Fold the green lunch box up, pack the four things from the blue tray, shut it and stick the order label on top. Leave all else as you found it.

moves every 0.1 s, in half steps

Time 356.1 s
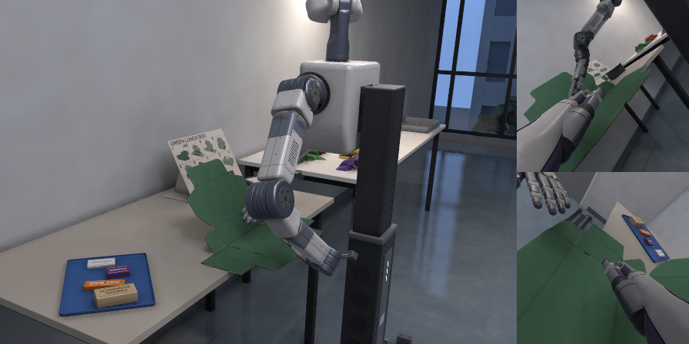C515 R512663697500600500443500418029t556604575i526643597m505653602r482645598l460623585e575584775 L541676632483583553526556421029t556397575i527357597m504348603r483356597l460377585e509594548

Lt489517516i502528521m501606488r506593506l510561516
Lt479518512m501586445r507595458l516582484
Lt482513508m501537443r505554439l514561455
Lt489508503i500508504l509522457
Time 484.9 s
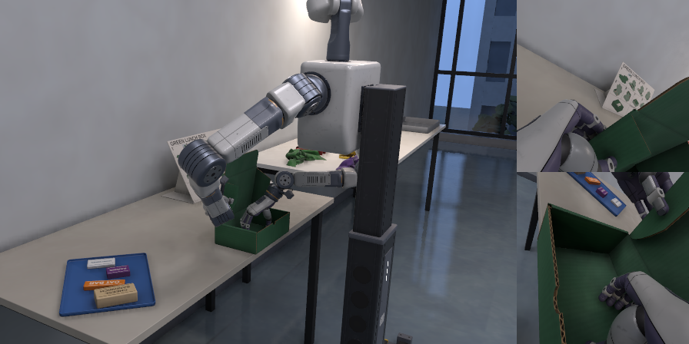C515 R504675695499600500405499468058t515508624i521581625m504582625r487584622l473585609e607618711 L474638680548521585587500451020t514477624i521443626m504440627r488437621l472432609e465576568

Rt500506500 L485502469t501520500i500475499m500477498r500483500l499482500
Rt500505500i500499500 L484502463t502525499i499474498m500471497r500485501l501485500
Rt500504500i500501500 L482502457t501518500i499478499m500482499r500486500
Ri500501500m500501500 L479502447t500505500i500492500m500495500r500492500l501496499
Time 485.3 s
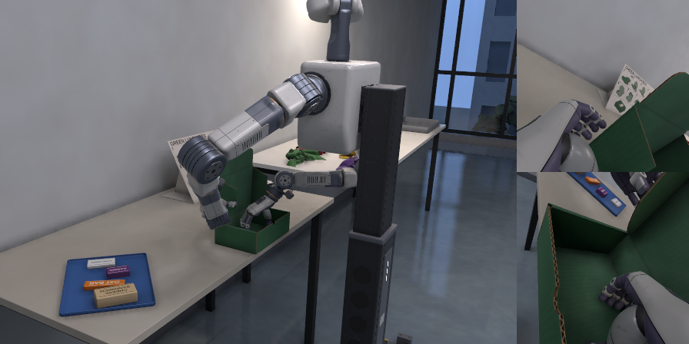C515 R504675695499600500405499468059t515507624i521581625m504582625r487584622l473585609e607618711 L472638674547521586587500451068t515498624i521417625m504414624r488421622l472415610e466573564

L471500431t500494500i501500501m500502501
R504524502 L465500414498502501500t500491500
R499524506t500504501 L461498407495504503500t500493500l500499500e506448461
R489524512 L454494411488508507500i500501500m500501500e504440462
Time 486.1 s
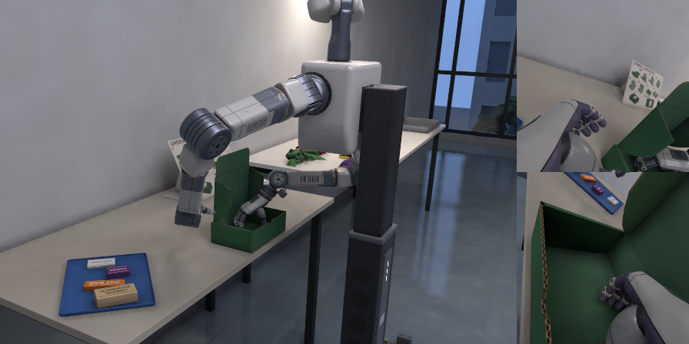C515 R498675698499600499405499468064t520502624i522579625m504582625r487584622l473585609e600620714 L458635644551539577583502444063t515492624i521414625m504415625r488415622l473412609e469553549

R446524538t496526499i499495500m500496500e453500539 L424490484474518526500
R446524538e454498547 L424490488474518526500
R449524539t496520499i499499500m500499500 L424490491474516526500
R454524536t496514499i500503500m500501500 L424490491474516526500
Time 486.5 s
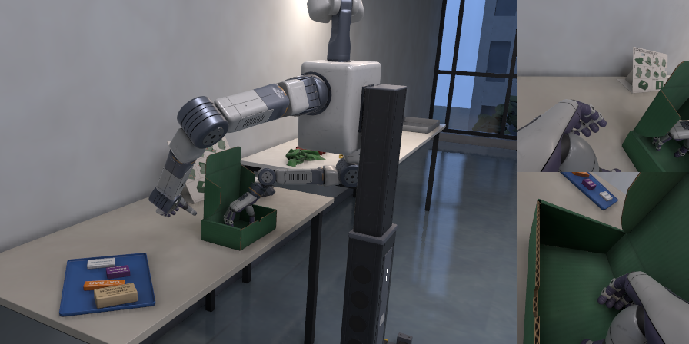C515 R487675704500600499405500468054t520508624i521575625m504579625r487584622l473585609e590620721 L442633639550563560574505433063t515492624i521414625m504415625r488415622l473412609e467546550

R463524528t495510500i500504501m500502501 L425490490475518528500e485482514
R477520519t495508500m500502501 L426492492475518528500e487484513
R496508509t495506500i500504500m500503500 L428492491474516526500e483484518
R512490500t495505500i500505500m500503500 L426492492474516526500e480484522
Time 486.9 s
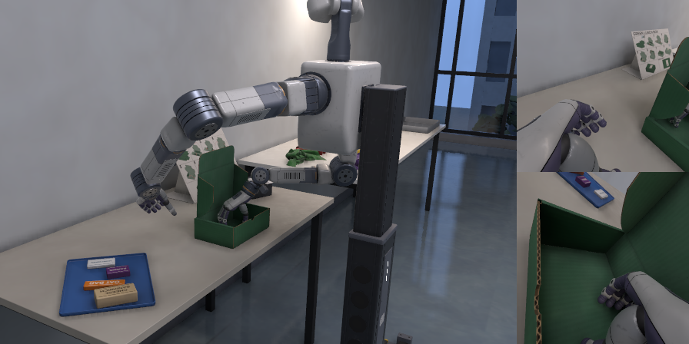C515 R482674708500600499405499468053t519511624i521578625m504581625r487584622l473585609e585620723 L428632636543580542565505424063t515492624i521414625m504415625r488415622l473412609e464543553

R521464492 L427490489476516529500e482484521
R523430488t498497500i500503500m500501500 L433490487479518530500e484492520
R527406486 L434488485481516533500
R533402484 L434490485483516534500
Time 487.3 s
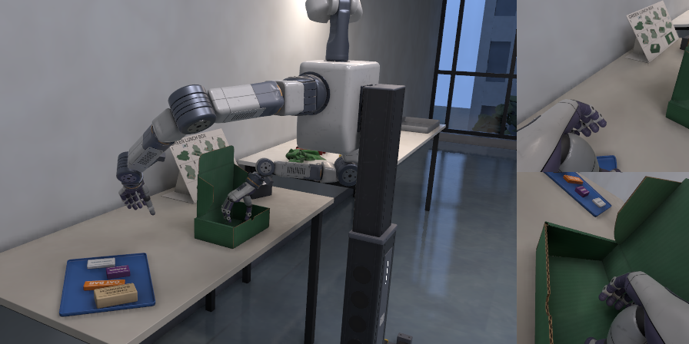C515 R486663706498600499405498468056t515511624i521582625m504583625r487584622l473585609e590619723 L413630633529593524554505416063t515492624i521414625m504415625r488415622l473412609e461540557

R549416484t500499500 L432492486485516536500
R571440482 L432494486485516536500
R593460479 L432494486485516536500
R604474485 L434492485486516535500
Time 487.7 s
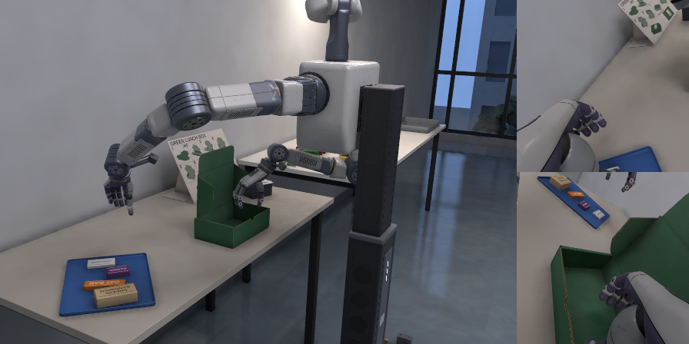C515 R499649702498600499405498468057t515511624i521583625m504583625r487584622l473585609e602618723 L398629629507599512543507410063t515492624i521414625m504415625r488415622l473412609e458539560

R600480506 L434492485485516533500
R584482537500502500500 L435494486485516533500
R565482570499504498500e574456546 L435496486485514533500
R557482594501506497500 L443496488486512530500
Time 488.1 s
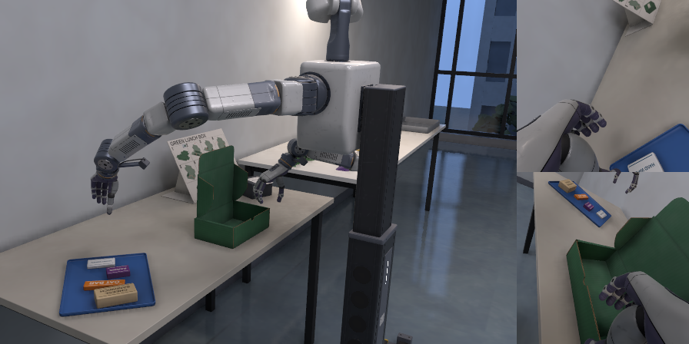C515 R517645708498600499405498469057t515511624i521583625m504583625r487584622l473585609e620610729 L385627626486599502532507405063t515492624i521414625m504415625r488415622l473412609e456540564

R552480602501506497500 L461496491490510522500
R549476601502506499500 L480498494496506512500
R535462594500508500500
R518446585500508500500 L497500499
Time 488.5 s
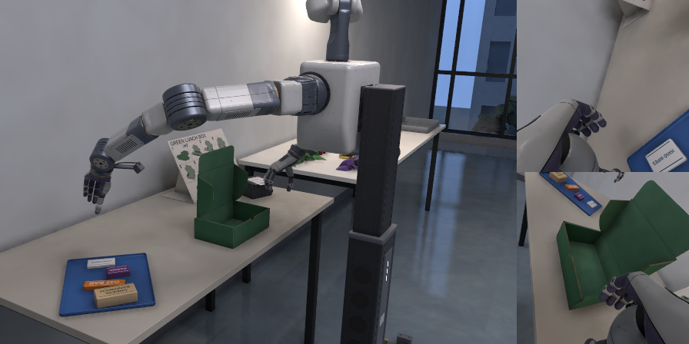C515 R525641726498600500404499473057t515511624i521583625m504583625r487584622l473585609e631598742 L379627624476597499527505404063t515492624i521414625m504415625r488415622l473412609e455541565

R499426578501508497500e497464556
R486414572501508497500
R480408569501510497500
R483416563499510498500
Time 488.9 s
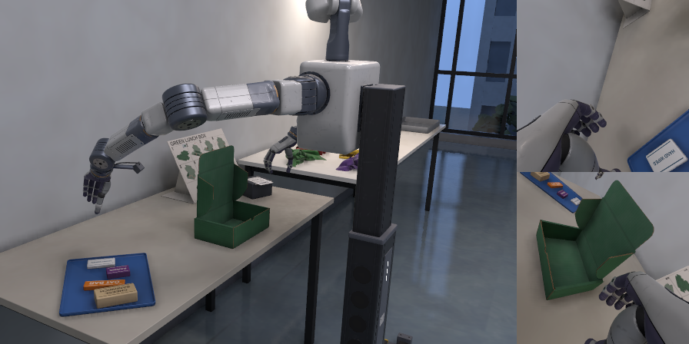C515 R525623743500600500402500479057t515511624i521583625m504583625r487584622l473585609e628591754 L379627624476597499527505404063t515492624i521414625m504415625r488415622l473412609e455541565

R487432551500508500500
R492454536
R496476517
hold
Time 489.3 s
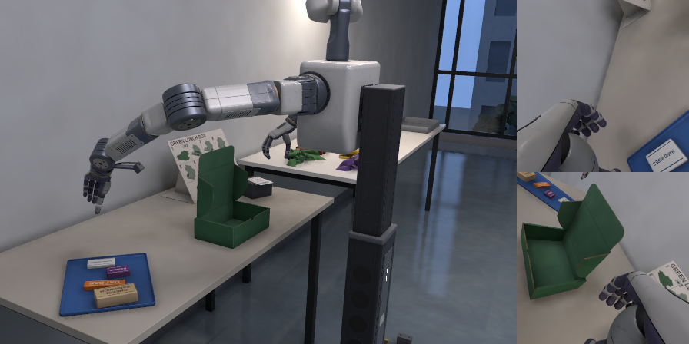C515 R523613751499600500401499483057t515511624i521583625m504583625r487584622l473585609e625587760 L379627624476597499527505404063t515492624i521414625m504415625r488415622l473412609e455541565

hold
R500502500
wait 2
R502500499
R504500500 L502500499
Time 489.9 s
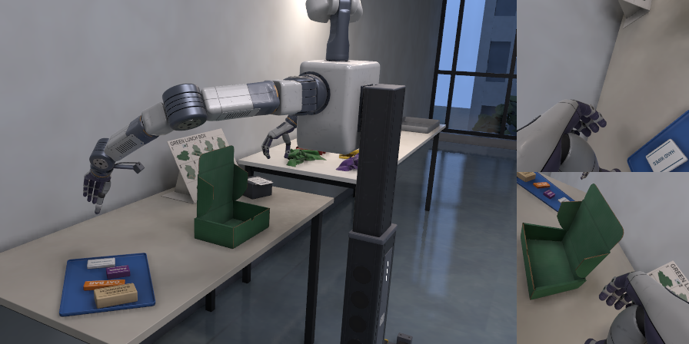C515 R523613751500600500401500483057t515511624i521583625m504583625r487584622l473585609e625587760 L379627624476597499527505404063t515492624i521414625m504415625r488415622l473412609e455541565

hold
hold
hold
hold
R500508500e497512499 L500508500e500506500
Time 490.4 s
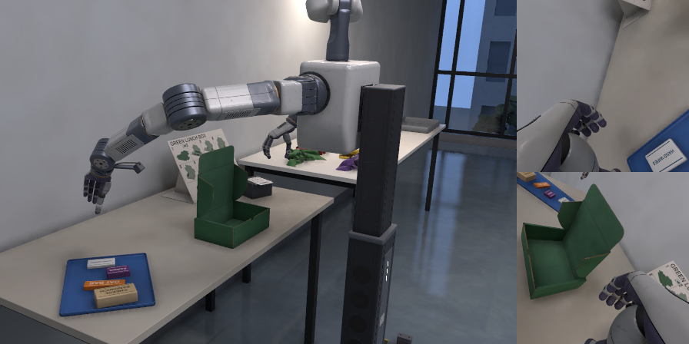C515 R523613751500600500401500483057t515511624i521583625m504583625r487584622l473585609e625587760 L379627624476597499527505404063t515492624i521414625m504415625r488415622l473412609e455541565

R500524500e497528499 L500522500e500522500
R500540500e497544499 L501540502e500540500
R498552501e499550498 L500552500e500552500
R498556501e499550498 L500558500e499554503
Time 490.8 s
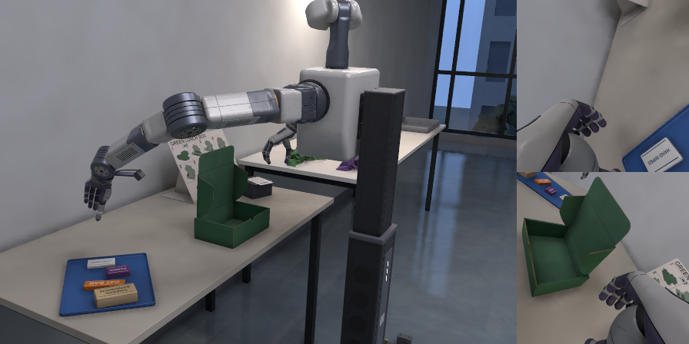C515 R523620751500600500401500483057t515511624i521583625m504583625r487584622l473585609e625594760 L379634624476597499527505404063t515492624i521414625m504415625r488415622l473412609e455547565

R499552498e499548498 L500554500e499550503
R501540497e498544501 L500540500e500542500
R502522499e497530502 L500522500e501526497
Le502512496
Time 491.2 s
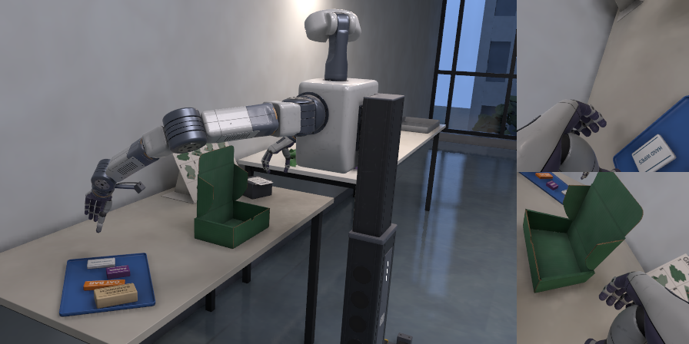C515 R523628750500600500401500483057t515511624i521583625m504583625r487584622l473585609e625603760 L379642624476597499527505404063t515492624i521414625m504415625r488415622l473412609e455556565

Re498500501 Le500502500
hold
hold
hold
